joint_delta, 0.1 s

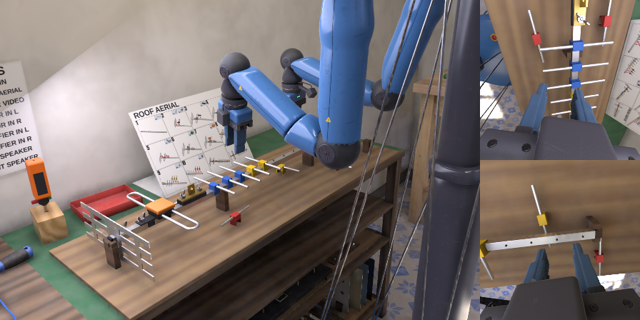R joints -10 9 102 -1 -111 6, 479 -149 176, 0 -1 -100, 6 -100 1, 36. L joints 3 -7 130 9 -113 77, 403 203 235, 19 -13 -97, 95 -22 22, 36. Torso joints 829. Base. Camera -415 1012 666, 65 -66 -38, -72 -69 -4

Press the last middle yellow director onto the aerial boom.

R468529423504546530500 L575474503511517574500 B500500500
